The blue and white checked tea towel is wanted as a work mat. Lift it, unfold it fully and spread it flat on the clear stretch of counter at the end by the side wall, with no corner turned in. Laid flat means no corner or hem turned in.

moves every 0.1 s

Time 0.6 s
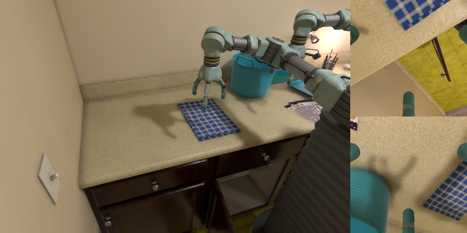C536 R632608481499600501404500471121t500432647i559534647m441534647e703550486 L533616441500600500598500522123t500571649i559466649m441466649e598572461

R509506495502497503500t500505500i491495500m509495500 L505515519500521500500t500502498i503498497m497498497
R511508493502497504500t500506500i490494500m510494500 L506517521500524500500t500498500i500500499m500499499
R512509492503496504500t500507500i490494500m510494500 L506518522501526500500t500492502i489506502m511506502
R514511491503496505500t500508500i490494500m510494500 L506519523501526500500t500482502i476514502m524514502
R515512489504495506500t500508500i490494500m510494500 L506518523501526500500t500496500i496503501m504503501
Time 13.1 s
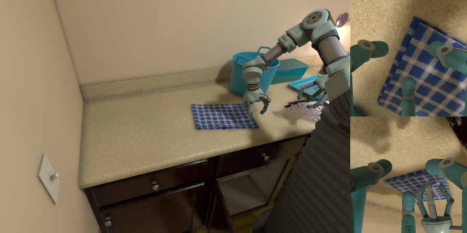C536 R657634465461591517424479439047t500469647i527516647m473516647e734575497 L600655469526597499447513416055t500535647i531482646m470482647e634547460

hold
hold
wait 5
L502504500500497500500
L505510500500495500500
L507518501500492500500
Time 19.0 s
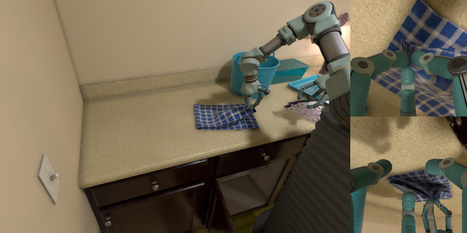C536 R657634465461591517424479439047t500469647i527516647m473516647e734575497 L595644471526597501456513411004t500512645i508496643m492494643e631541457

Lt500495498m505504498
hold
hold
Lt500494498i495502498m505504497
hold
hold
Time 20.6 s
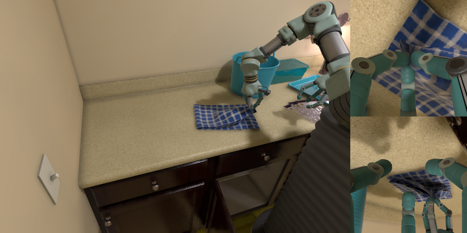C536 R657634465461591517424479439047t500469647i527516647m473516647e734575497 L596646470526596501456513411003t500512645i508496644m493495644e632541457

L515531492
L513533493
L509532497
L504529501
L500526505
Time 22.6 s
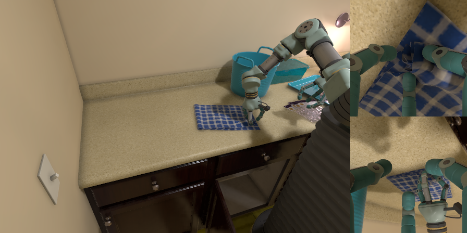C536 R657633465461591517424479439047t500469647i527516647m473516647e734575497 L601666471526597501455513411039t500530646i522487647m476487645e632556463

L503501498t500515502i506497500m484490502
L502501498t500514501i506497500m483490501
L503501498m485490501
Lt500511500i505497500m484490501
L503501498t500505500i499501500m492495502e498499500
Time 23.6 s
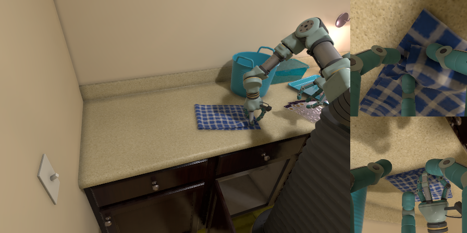C536 R657634465461591517424479439047t500469647i527516647m473516647e734575497 L603666470526597501456513411035t500531645i517490643m477487644e632555463

L502488498t500498501i500500501m501501501
L501484498t500500501i502499502m499499502
L500483498t500501501i502499502m498499502
L500485498t500506501i515491502m491494502
L500489499i514492502
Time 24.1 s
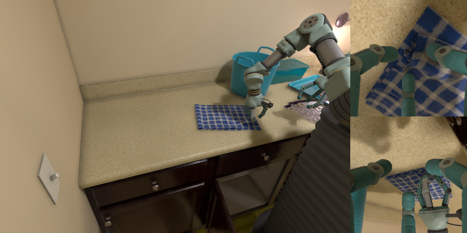C536 R657633465461591517424479439047t500469647i527516647m473516647e734575497 L603661470526596501456513411045t500533646i523486646m474485646e634551461

Lm493496501
hold
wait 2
L501502501500500499500
L502506503500500497500
L502511505500500496500
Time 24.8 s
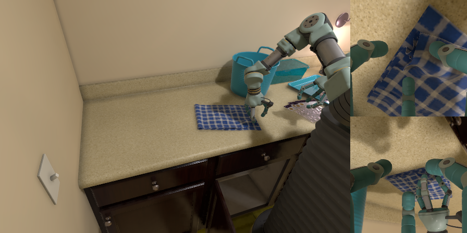C536 R657634465461591517424479439047t500469647i527516647m473516647e734575497 L603661470527596501456514411056t500536646i531482647m469482647e633551461

L502514505500500496500
L501513504
L501510501
L500506500501500499500
L500502499t500503500i503498500m497498500
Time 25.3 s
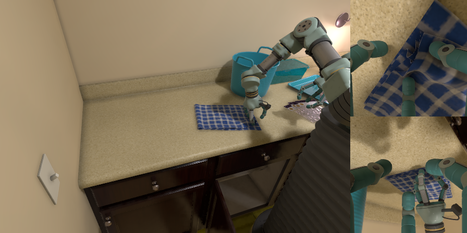C536 R656634465461591517424479439047t500469647i527516647m473516647e734575497 L604666472531595501456515411056t500536646i531482647m469482647e630555463

L501501498t500504500
L502501497t500506501i504498500m495497500
L502501496t500508501i503498500m494497500
L502500495t500509501i503498500m493496500
L503500494t500512501i504498500m491495500
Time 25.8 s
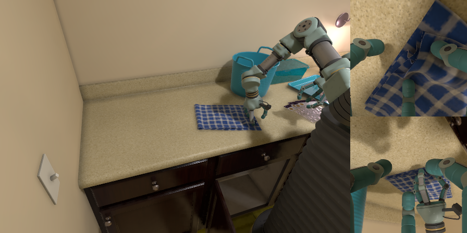C536 R657634465461591517424479439047t500469647i527516647m473516647e734575497 L604666472531595501456516412064t500539646i536479647m465480646e630555463

L503500494t500512501m492496500e504504501
L503500494t500514501i504498500m490495500
L502500494t500513500i504498500m491495500
L502500494t500514500i505497500m491495500
L502500495m492495500
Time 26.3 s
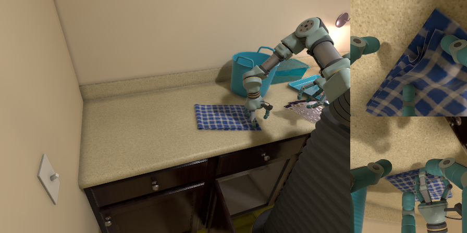C536 R657634465461591517424479439047t500469647i527516647m473516647e734575497 L605665470531595501456515412084t500552646i541477647m457475646e632555463

hold
Lt500497501i495503500m503502501
L501496498t500489500i490506499m510506500
L500491498t500485499i486508498m514509499
L500483498m512508499
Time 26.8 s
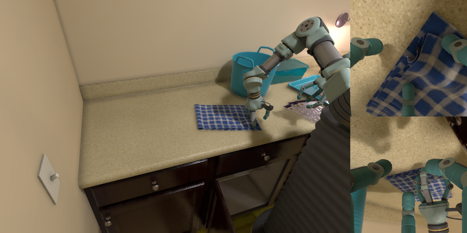C536 R656634465461591517424479439047t500469647i527516647m473516647e734575497 L606665469531595502456516412072t500549646i535480646m462478646e632554462

L498478498t500489499i490505498m511507498
L498480498t500490499i491505498m510506498
L497485498t500496501i502499502m501500501
Lt500497501
L497496499t500500501i503499502m499499502
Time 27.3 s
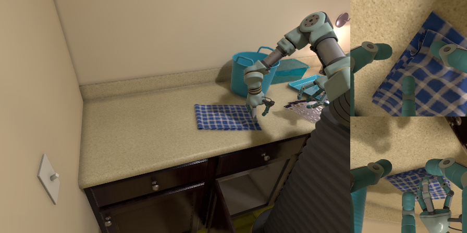C536 R657633465461591517424479439047t500469647i527516647m473516647e734575497 L605659469531595502456516412053t500538646i528484646m471483645e633550461

L497499499t500496499i495503499m505503499
L497501499t500499500i501499500m499499500
L498502499m497499501
L499502499
Lm498499501
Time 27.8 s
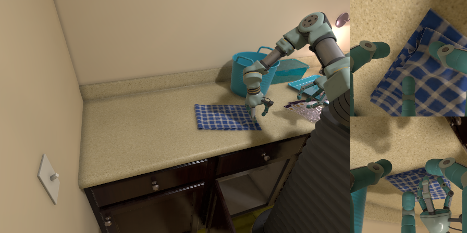C536 R657634465461591517424479439047t500469647i527516647m473516647e734575497 L604659469531595502456516411054t500536646i530483646m470483647e632550461

hold
hold
L501500502t500503500i504498500m497498500
L501500507
L501501515500500501500
L501502521
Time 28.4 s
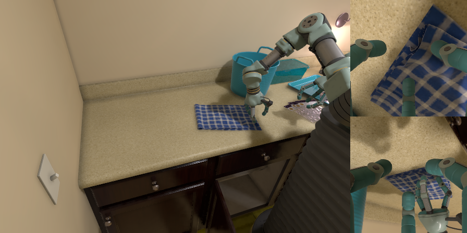C536 R657634465461591517424479439047t500469647i527516647m473516647e734575497 L604660471531595502456516411061t500539646i533481646m467481647e632551461

L501505522
L501507519500500501500
L501510512
L501512506
L501511502
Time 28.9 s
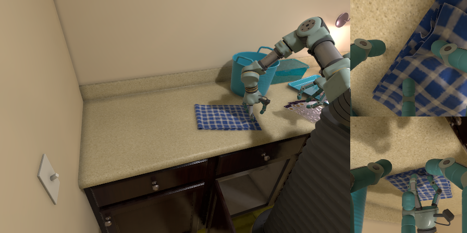C536 R657634465461591517424479439047t500469647i527516647m473516647e734575497 L604663478530595501456515411062t500539646i534480646m467481647e633555463

L500509500
hold
hold
Lt500501501
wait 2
L500500498t500499500i498501500m503502499
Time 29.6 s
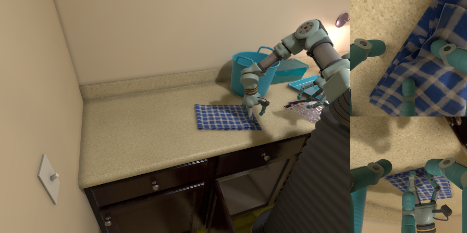C536 R657634465461591517424479439047t500469647i527516647m473516647e734575497 L604665479529596501456515411061t500538647i534480646m467481647e633557463

L499500496t500495499i494504499m507504498
L499501495t500491498i489506498m512507497
L498501495t500491498i489507497m511506497
L499500495t500492499i490505498m510505498
L498499495t500493499i493504498m507504498
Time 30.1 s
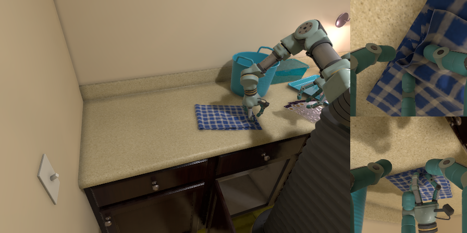C536 R657634465461591517424479439047t500469647i527516647m473516647e734575497 L604666477530596501456515411035t500528645i521488644m480488644e632557463

L498499495t500494499i495503499m506503499
L498499495t500494499i495503499m505503499
L498500495t500495499m505503499
L499500495t500496500i496502500
L499500495t500496500i497502500m504503500
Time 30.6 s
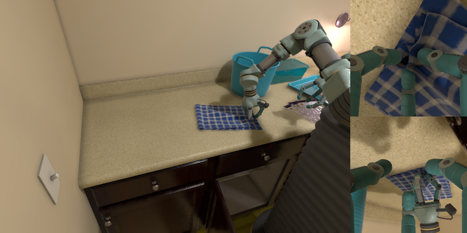C536 R657634465461591517424479439047t500469647i527516647m473516647e734575497 L603666476530596501456515411021t500520644i515491643m486491642e631557463

L499499495i497502500
L499499496t500496499i497502499m504503499
Li497502499
Lt500498500i499501500m501501500
Lt500501502i501499502m498500502
Lt500502502i503498502m497499502
Li503498502m497499502
Lm497499502
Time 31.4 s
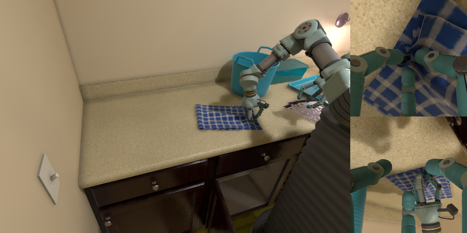C536 R657634465461591517424479439047t500469647i527516647m473516647e734575497 L603666475530596501456515411017t500518645i515492644m487492644e631557463

Lt500502501i502498501m497499502
Li502499501m497499502
Li502499501
Lm497499501
hold
L499499498
L499499497t500502501i501499501m498500501
L498499496t500501501i499500500m500501500
L498499495t500498499i495503498m504503498
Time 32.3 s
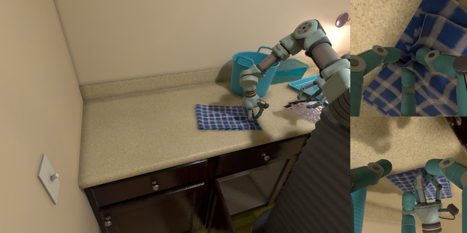C536 R657634465461591517424479439047t500469647i527516647m473516647e734575497 L602666475530596501456515411022t500519646i517490646m484490646e631557463

L498500495t500494498i491506496m509505496
Lt500493498i491506496m509506496
Lt500495498i493504497
L500499498t500496499i495503498m505503498
L500499498t500497499i496502499
hold
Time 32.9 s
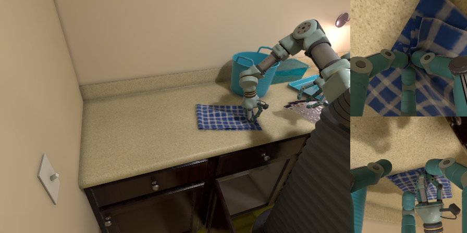C536 R657634465461591517424479439047t500469647i527516647m473516647e734575497 L602666474530596501456515411006t500513644i509495643m491495643e630557463

Lt500496499m505503499
Li496502498m505503498
hold
Lt500495498i495502498m506504497
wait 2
Li495503497
L501498499t500495498
L500495499
L500491498
L499485498
L496475498
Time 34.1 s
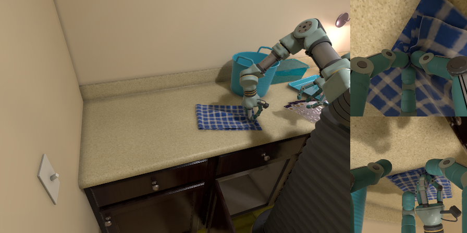C536 R657634465461591517424479439047t500469647i527516647m473516647e734575497 L602664474530595501456515411005t500512645i509496643m492495644e631556463

L493464498t500495498e499475492
L489454498e498469489
L487450498m507504497e497467487
L488456498i494503498e498473488
L492467498e498481491
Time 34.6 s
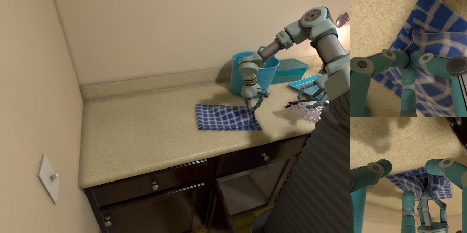C536 R657634465461591517424479439047t500469647i527516647m473516647e734575497 L598649473529596502456515411005t500512645i509496644m492495644e631544459

L495480498t500494497i494503497
L498489499
hold
Li494503497
hold
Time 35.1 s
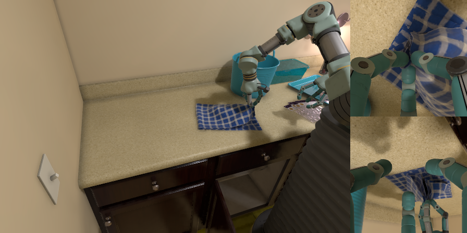C536 R657634465461591517424479439047t500469647i527516647m473516647e734575497 L597644473530595501456515411004t500512645i508496644m492495644e631541457

hold
Rt500499500 L500498499
Rt500496500i503502500m497502500 L497496499500500501500
L492492499
L485485499500500503500
L478478499501499504500
L468469499502499505500
